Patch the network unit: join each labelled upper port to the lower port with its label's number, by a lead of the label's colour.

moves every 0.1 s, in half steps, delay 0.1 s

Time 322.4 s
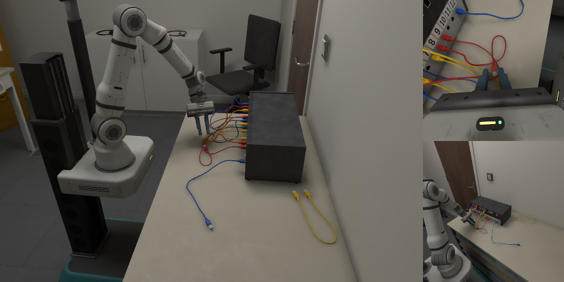C531 R491673550516577439403500475022e427559554

R505522476
R502530490500498500500
R501532497
R501528497
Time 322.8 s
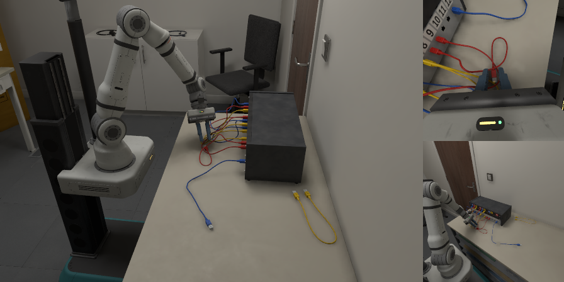C531 R491678546517577439404500474022e430560553

R500524496
R500524496
R502522495
R502518495
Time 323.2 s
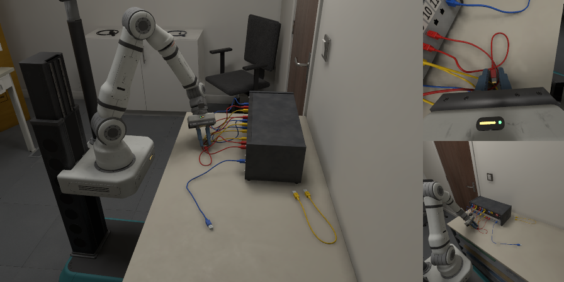C531 R492684545517577439404500474022e434562555

hold
R499502498
hold
hold
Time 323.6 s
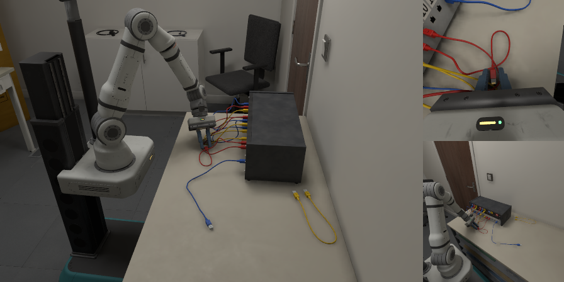C531 R492685545517577439404500474022e436562556

hold
R500500500500500500478
hold
hold
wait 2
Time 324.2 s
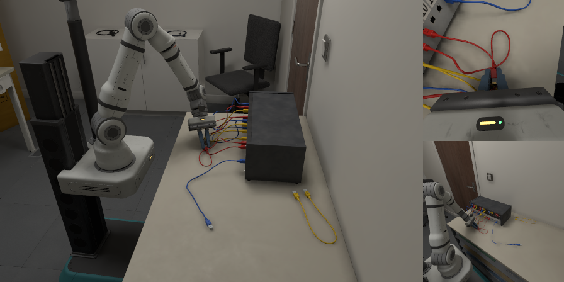C531 R492685545517577439404500474013e436562556

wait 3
R502484488
R501466476503504503500
R480448478518512506500
R459436491533520506500
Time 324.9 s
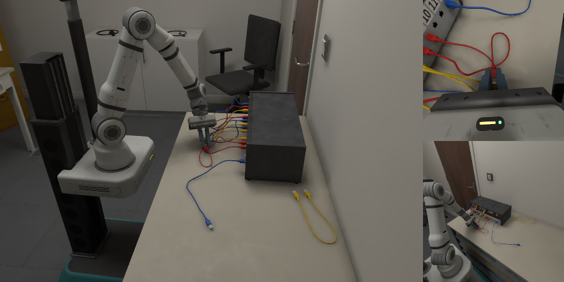C531 R492682542515578440403500475012e434561553

R446428497544526507500
R444432496551526507500
R450440491554524505500
R457448486556522504500
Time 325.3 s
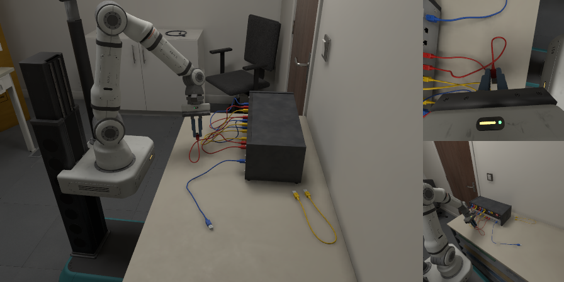C531 R482668540503593464400500491012e412554539

R467458479557518502500
R474468474558514499500
R477476471558512497500
R482482468558510497500
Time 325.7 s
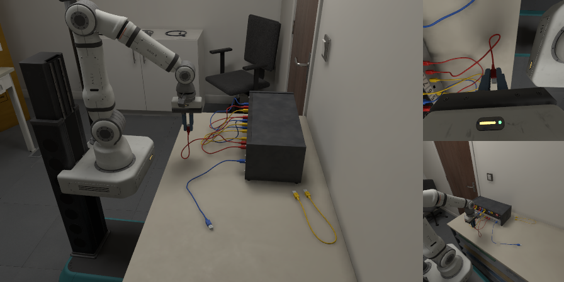C531 R474659536500600506400500505012e394553535

R488490466559508495500
R490498461560506492500
R491508458558504493500
R492522456558502493500
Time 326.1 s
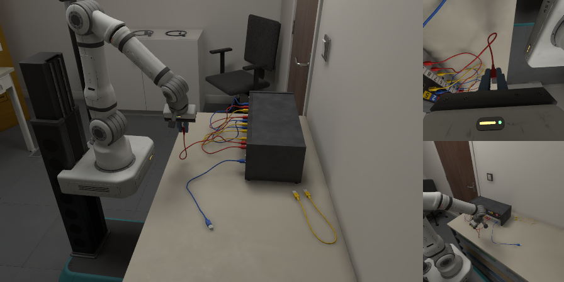C531 R470656529505588548401500512012e398553535

R493540453558502493500
R494558450558502493500
R496574454550502494500
R498584460539502494500
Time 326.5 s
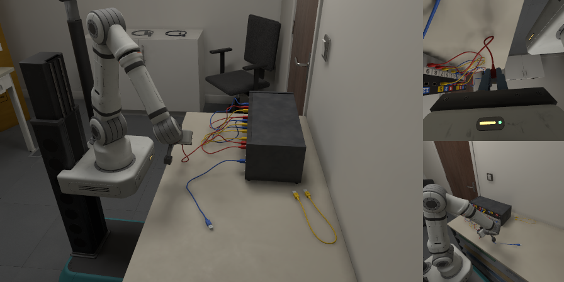C531 R468664519510559580401499513012e420558513

R497572473526500495500
R499554483516500497500
R500528494
R499510498
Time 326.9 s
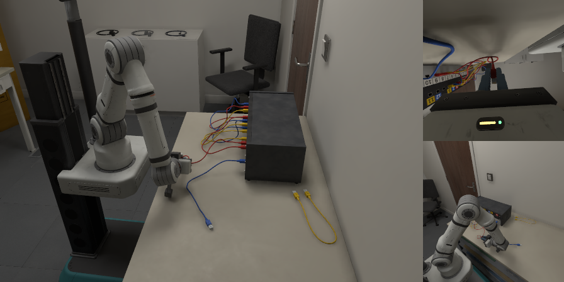C531 R468679512513538592401500514012e436572489

hold
hold
R501500502500500500522
hold
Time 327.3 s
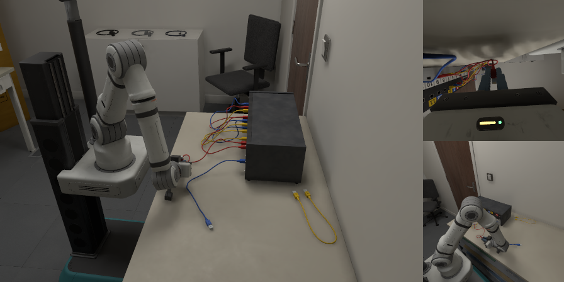C531 R468680512513538592401500514012e437573488

hold
hold
hold
hold
